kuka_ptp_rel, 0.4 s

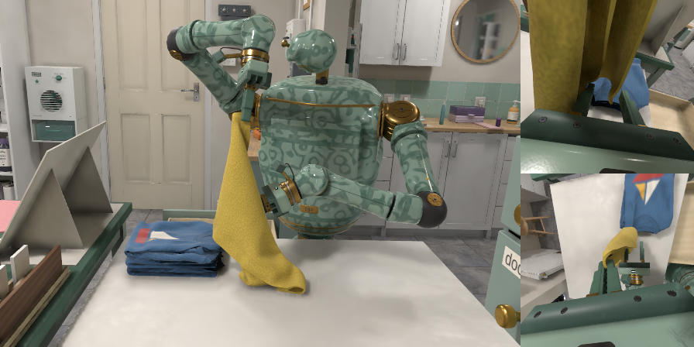R joints 146 28 -102 102 143 -103 161, 483 -101 1194, 36 0 -93, -79 -53 -31, 3. L joints 61 22 -73 116 42 -51 44, 460 -113 943, 41 -81 -41, -89 -46 0, 45. Torso joints 276. Base. Camera 1472 258 1346, -92 -29 -26, -31 95 3

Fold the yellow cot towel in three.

R: GRIP(0.0)
